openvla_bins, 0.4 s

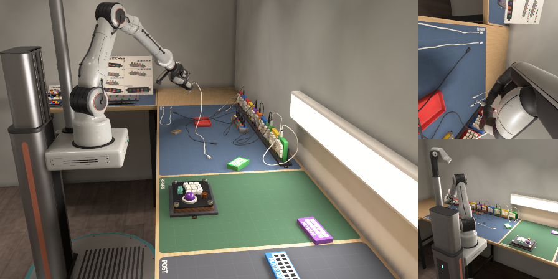R -102 -284 2110, 75 52 40, -37 -17 91, 0, tips 25 54 155, 26 76 157, 9 65 87, -14 62 78, -32 61 71. Base. Camera 659, 1 -94 -35

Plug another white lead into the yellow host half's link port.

140 124 139 131 131 122 0 128 128 128 128 128 128 128 128 128 128 128 128 128 127 129 128 128 128
